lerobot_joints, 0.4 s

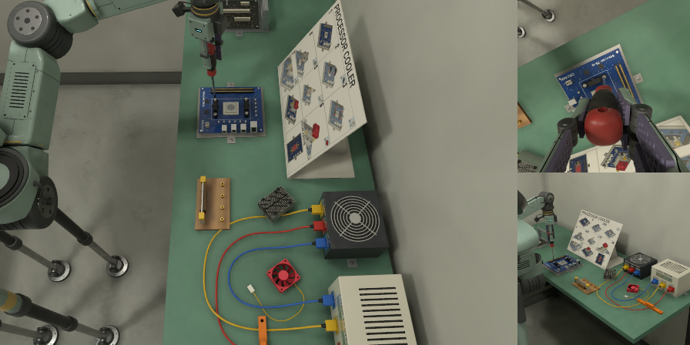R joints -91 112 83 78 -111 -101 35, 599 424 1001, 1 -1 -100, 42 91 0, 31. Torso joints 610. Camera 668 -338 1745, 5 48 -87, 100 -4 3
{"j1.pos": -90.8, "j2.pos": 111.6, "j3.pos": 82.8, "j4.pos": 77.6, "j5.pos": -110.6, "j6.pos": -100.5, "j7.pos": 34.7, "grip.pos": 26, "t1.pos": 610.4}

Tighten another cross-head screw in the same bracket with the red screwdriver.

{"j1.pos": -91.0, "j2.pos": 112.1, "j3.pos": 83.0, "j4.pos": 78.1, "j5.pos": -110.4, "j6.pos": -99.9, "j7.pos": -20.6, "grip.pos": 19, "t1.pos": 609.3}
